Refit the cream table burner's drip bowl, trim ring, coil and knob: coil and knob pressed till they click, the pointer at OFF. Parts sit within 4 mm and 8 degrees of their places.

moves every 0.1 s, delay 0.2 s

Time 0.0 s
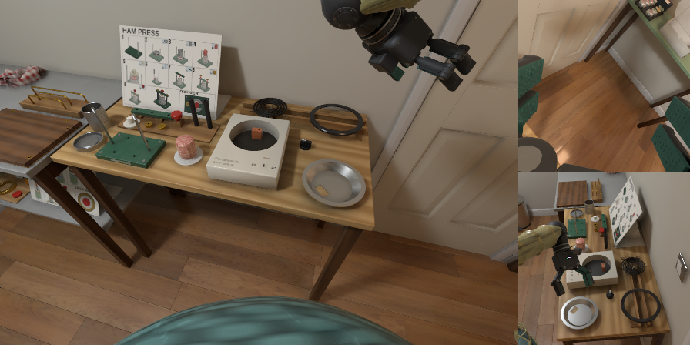C546 R582551368583555509530469410112e620471293

hold
R499500500
R499502500500500501500
R498505499499500503500
R497509499499501504500
R496512499498501506500
R494515498498502508500e504504503
R492518497498502510500e504504503
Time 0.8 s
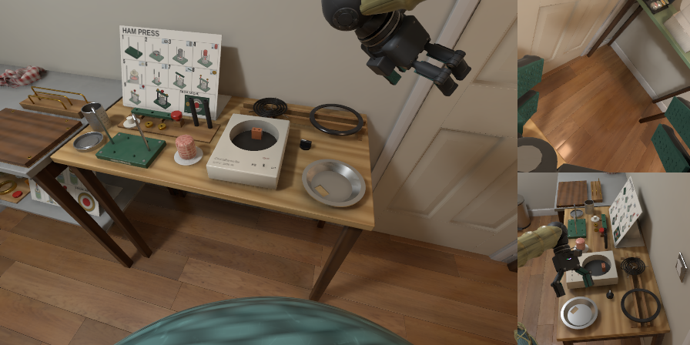C546 R581554368581558508531469410112e621472294

R490521496497503511500e506506504
R488525496496503513500e508509505
R486527495496504515500e510510506
R483527494496505516500e511510506
R480527493496507518500e512512506
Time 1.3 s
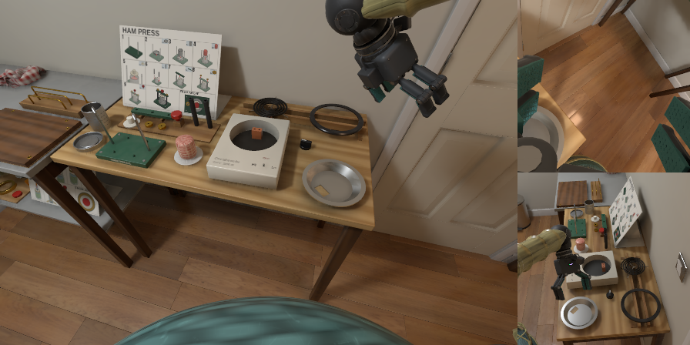C546 R576566366568574500533470410112e624475296

R476528492496508520500e513514506
R473527491495509521500e514515506
R469526491495511522500e515516507
R465524491495513524500e516518507
R463520492494514525500e517519506
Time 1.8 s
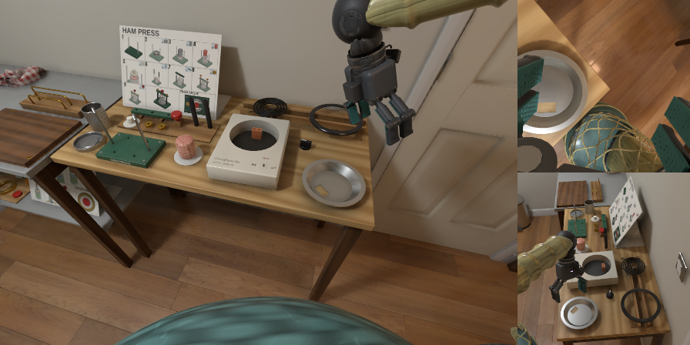C546 R564581362538591486529473408112e629481301

R461516493494516525500e518521506
R459511496493518525500e519522506
R457507499492521526500e520523506
R457502503491523526500e520524505
R458497508491525526500e521526504
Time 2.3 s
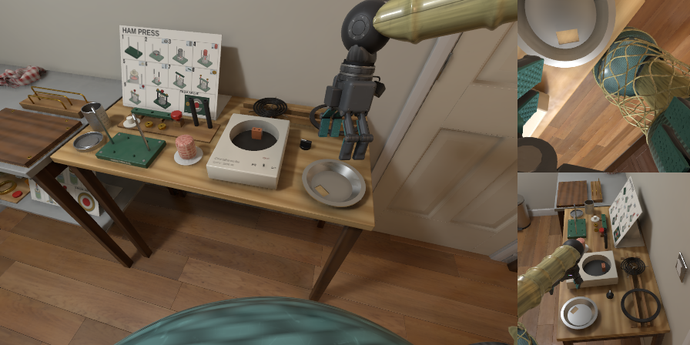C546 R543590358490595470514472405112e636490305

R461492514490527526500e521527503
R465488520489529525500e521528502
R471486527487531524500e521529502
R478485534486532523500e521530501
R485485540485533523500e521531500
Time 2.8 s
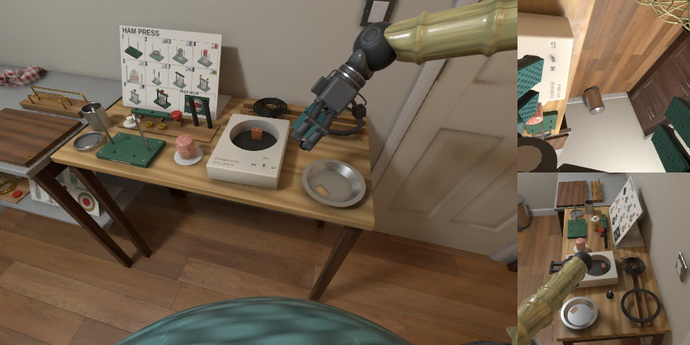C546 R522587364437572472484453413112e645502308

R493487545484534521500e521531499
R502489549482535520500e521531497
R511492551481535519500e521531495
R518493549482533518500e520529493
R522490545483531517500e519527491
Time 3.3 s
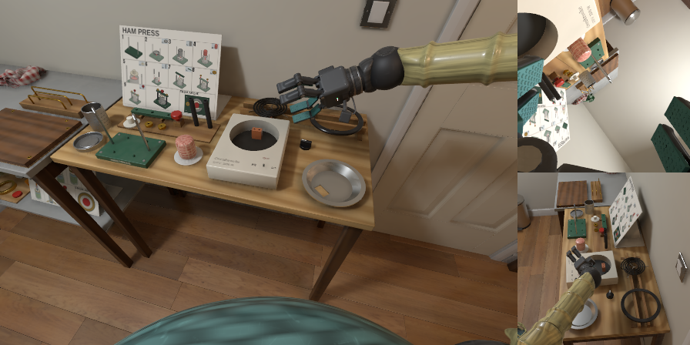C546 R517580388408539505464421451112e654516309

R523487539486528515500e517525490
R523485535488526513500e516523490
R523485532489524511500e515521490
R525488528488523509500e512519491
R526493524487522507500
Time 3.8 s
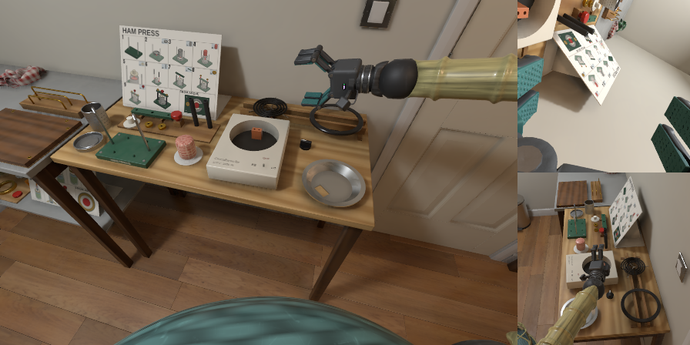C546 R528575410413521544474404494112e662529305

R527497520486520506500e511520492
R528502515485518505500e511519491
R527506509484516504500e510518491
R525510503483515503500e509517492
R524515499481513502500e508515492
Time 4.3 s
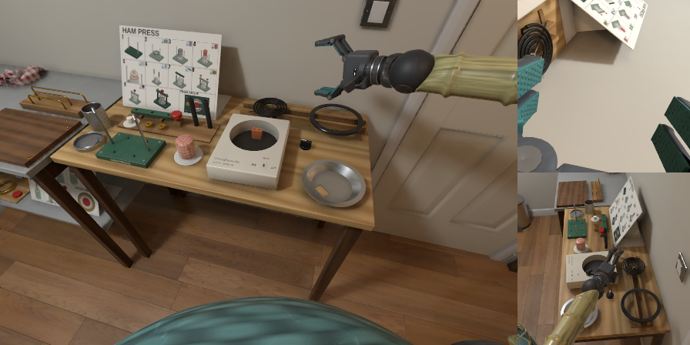C546 R543573421431528567488405527112e667536301

R522518497479511502500e506512494
R521522494478509502500e505510495
R518524490478508501500e504507496
R515524486478507501500e503504496
R513523483478505501500e502504497
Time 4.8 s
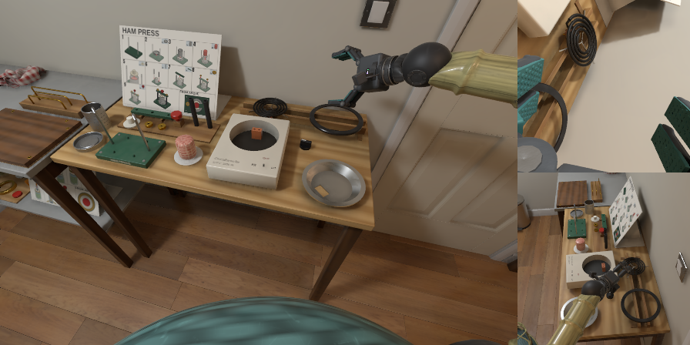C546 R555583420444551565501422562112e671544297

R511521480478503501500e502505498
R508518478479502502500e502505498
R506515477480501502500e502504498
R504511476481500502500e501504499
R503509476482499502500
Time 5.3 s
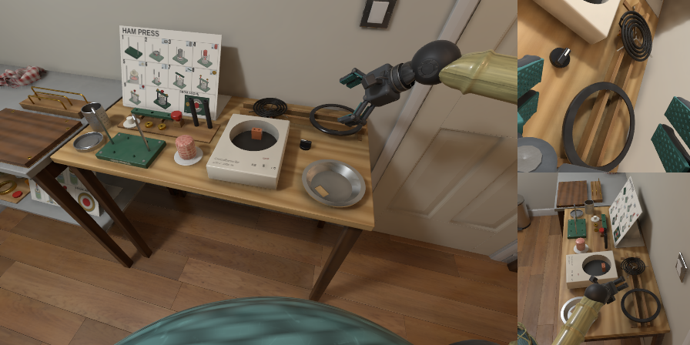C546 R562595410447572545509452587112e673547295

R501507476483498503500
R500504476485497503500
R500501478486497503500
R500500479487497503500
R500499481488497503500
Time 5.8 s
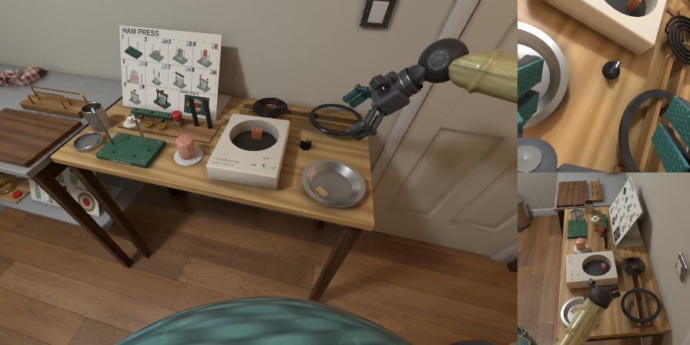C546 R564599396442579520508482598112e674549293

R499498483490497503500
R499497485491497502500
R499497486492497502500
R499496489494497502500
R500497491495498502500
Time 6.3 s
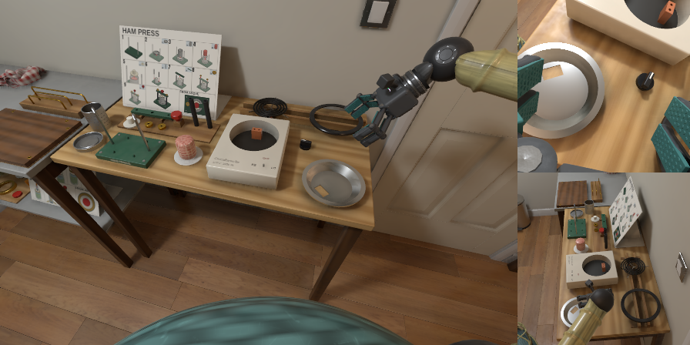C546 R564598387438578501504502600112e675551292

R500498493496498501500
R499498496497499501500
R499498498
hold
hold
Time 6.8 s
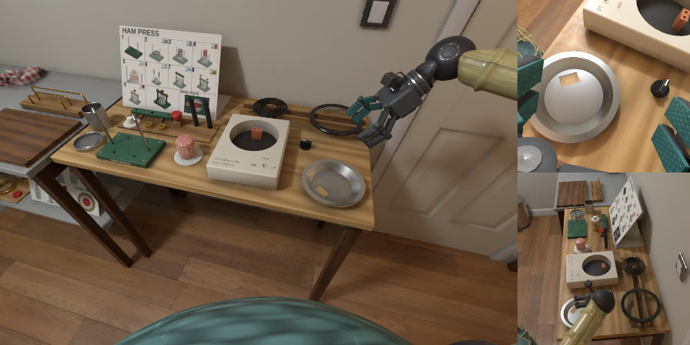C546 R564596383436576493501509600112e675551292

R499500500
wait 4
R499499499
hold
hold
R499500500
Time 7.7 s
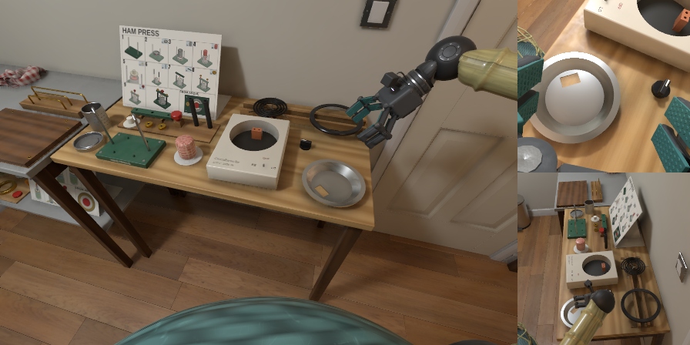C546 R564596383436576493500510600112e675551292

R499500500500500500460
R496507503500500500460
R491517506500500500460
R486528510500500500460
R484535513500501500465
R483538514
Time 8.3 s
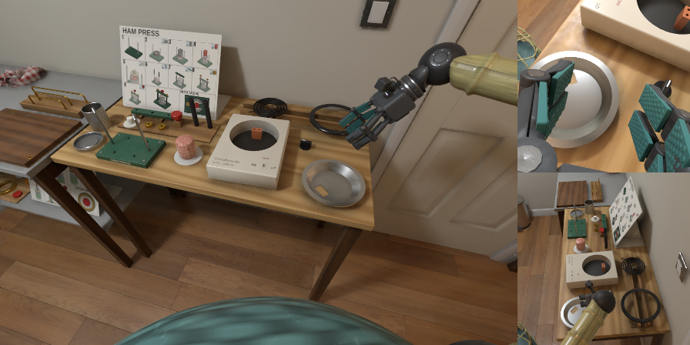C546 R561601385436576493500510600065e674551294

R483537513
R487532510
R492525505
R497521502501501500500
R499518501
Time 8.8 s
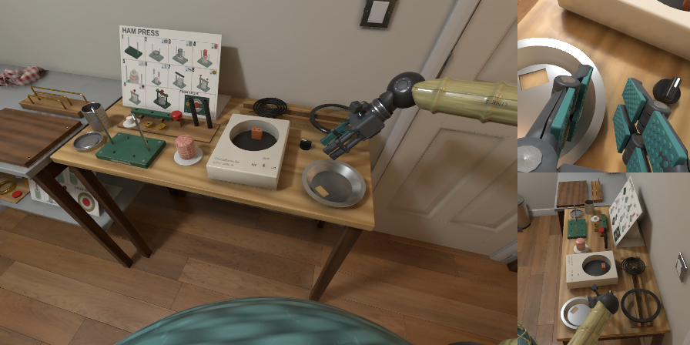C546 R554620391436576493501510599034e669550306

R499512500
R499505500
hold
hold
R500499499500500500466
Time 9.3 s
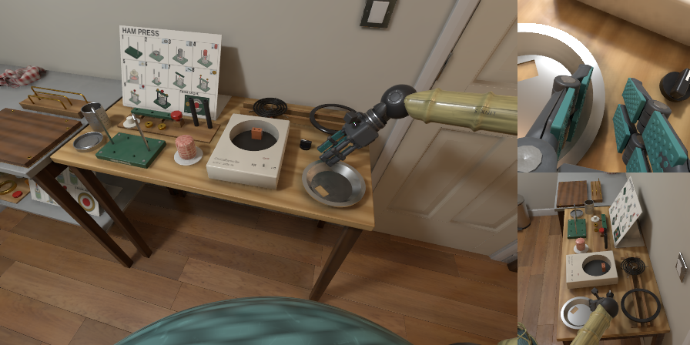C546 R553627391436576494501509600034e668552308

hold
hold
R499500500
hold
hold
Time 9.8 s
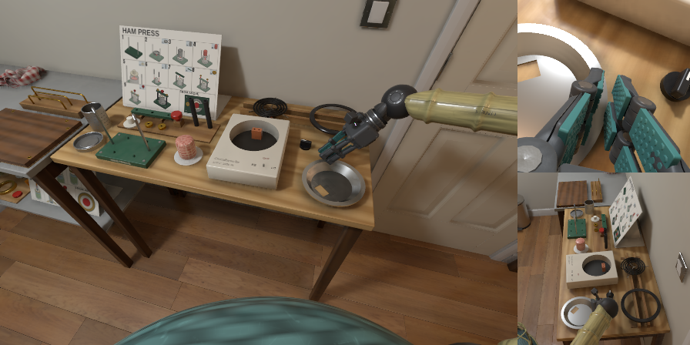C546 R553627391436576494501509600013e668552308

R499497500
R499488500
R500477500
R500469499
R498466499499501500500
R495466500499505500500
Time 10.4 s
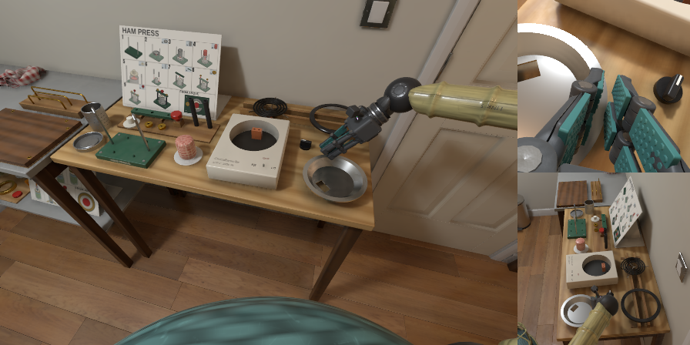C546 R553621391436576494502509600013e668550306

R492469501499511500500
R486476501500519500500
R482483501500526500500
R480491501500528500500
R481496501499527500500
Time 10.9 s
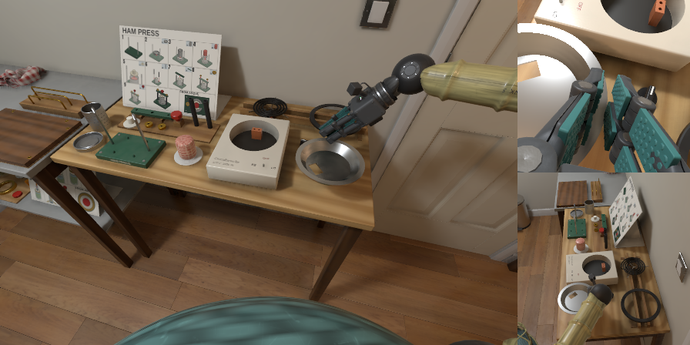C546 R549605392436576508523509597013e669545302

R482498501499525501500e492475501
R483498501500523500500
R484498500500522500500e480459507
R485499500499521500500e478460509
R486499500499520500500e482477513
